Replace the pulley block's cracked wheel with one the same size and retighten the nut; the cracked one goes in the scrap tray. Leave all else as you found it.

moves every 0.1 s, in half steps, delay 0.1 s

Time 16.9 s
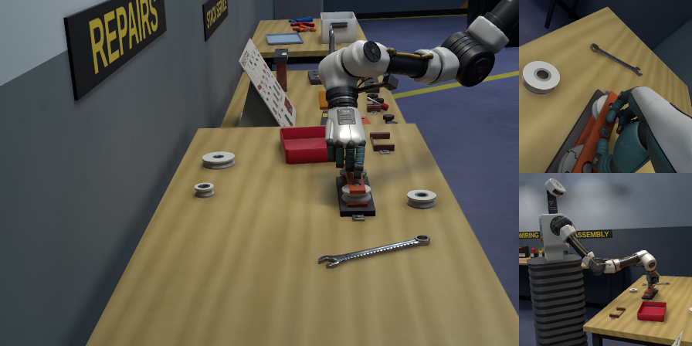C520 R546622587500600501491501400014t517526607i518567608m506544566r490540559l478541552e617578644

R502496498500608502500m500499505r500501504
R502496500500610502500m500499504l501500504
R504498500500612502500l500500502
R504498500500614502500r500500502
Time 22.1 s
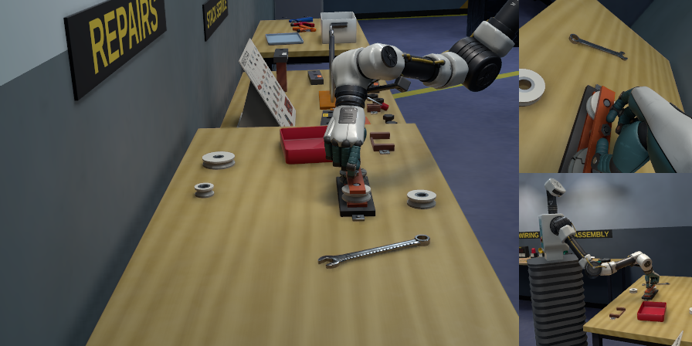C520 R546622587500600501466501406014t517526606i517567608m506544569r490541560l478540554e620580646

R502498498500610500500r500499505l500500503
R504496500500610502500l501500502
R504498500502614502500l501500502
R504496500502614500500
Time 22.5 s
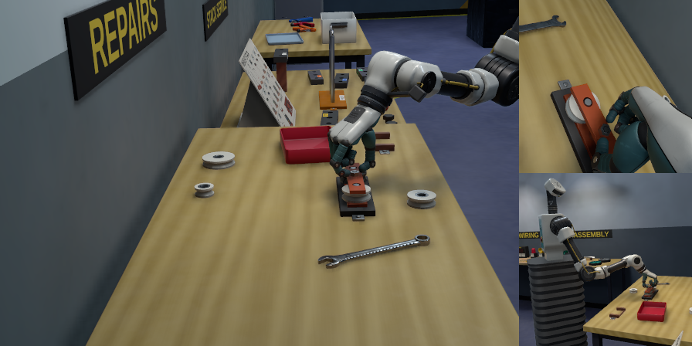C520 R546622588500600499410500456013t517527607i517567608m506544574r490540566l478539558e634588641

R504498498502614500500l500500501
R504498498502616500500
R504498498502616500500
R504496498502616500500
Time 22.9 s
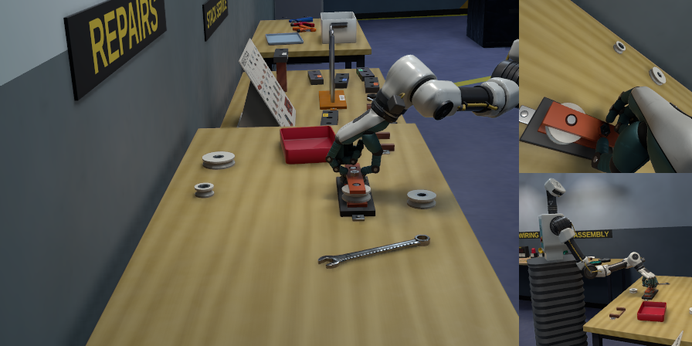C520 R546622588500600499406500535013t517527607i517567608m506544574r490540566l478539559e638588623

R506498499502606500500
R506498499502586498500
R506496499502560498500
R504494500502530500500
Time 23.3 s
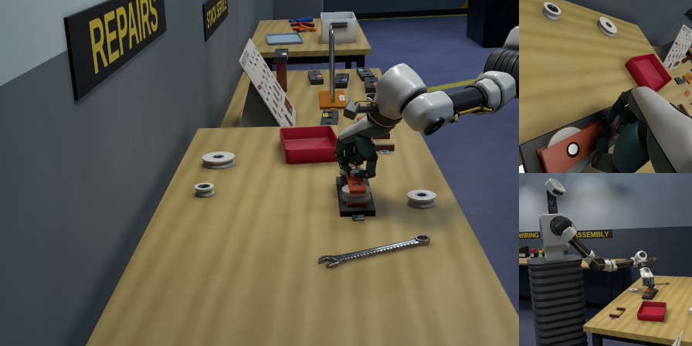C520 R547623588500600500449500586013t517527606i517567608m506544574r490540566l478539559e630578609

hold
hold
hold
R502498498500498498500t501505500i501495500
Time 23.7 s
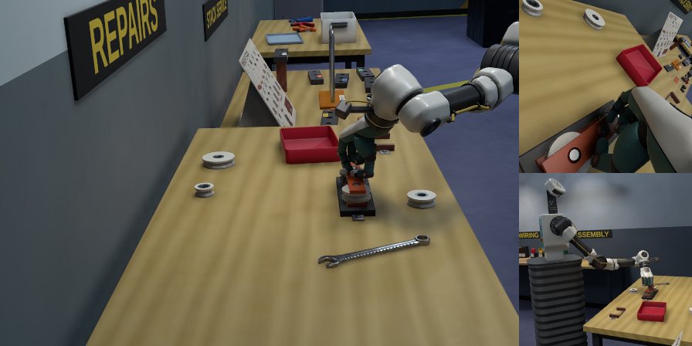C520 R547623588499600500456499590013t517527606i517567608m506544574r490540566l478539559e628575606

R500500498
R500498498500496500500i500495500
R502496500500494500500t500502500i500495500
R504496500500486500500t499497500i500495500
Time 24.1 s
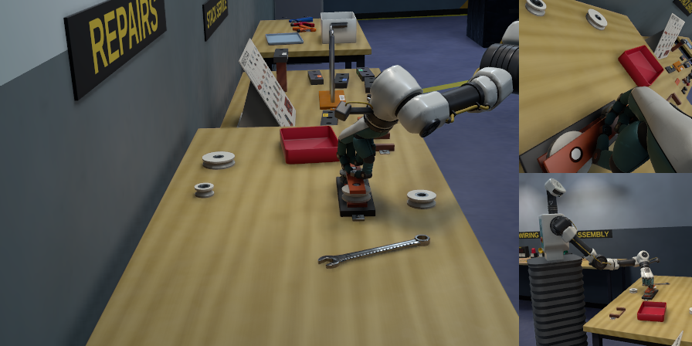C520 R547623587500600500454500589006t518531607i518562608m506544574r490540566l478539559e628575606

R502498500500472500500t499498499i500499499
R502498500498438500500t500502498i501497498m500500499r500500499l501500499
R502498500498406500500t501507497i501494496m500500497r500500497l501500497
R502496500500390502500t501509496i502491495
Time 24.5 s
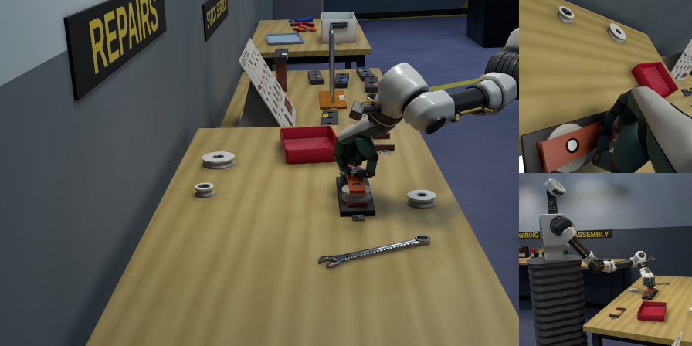C520 R547623588501600500429501571006t517531606i518560608m506544573r490540566l479539559e632580610

R500496500500388502500t501507497m500500497r500500497
R498496500500386500500t501508497i502490496m500500497r500500497l501500498
R500496498500388500500m500500497l501500498
R500496498500388502500m500500497r500500497l500500498
